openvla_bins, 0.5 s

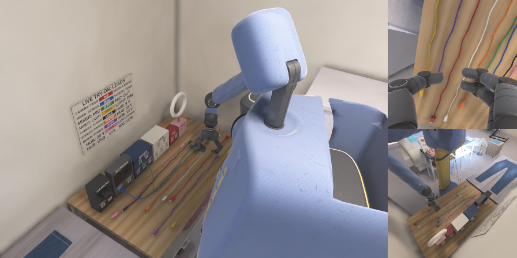R 87 135 1717, -3 77 64, -96 -20 20, 34, tips 0 -29 159, 15 28 160, -15 28 160. Base. Camera 1234, 4 -79 -61

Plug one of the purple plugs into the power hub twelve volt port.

163 146 156 123 154 151 57 128 128 128 128 128 128 128 128 128 128 128 128
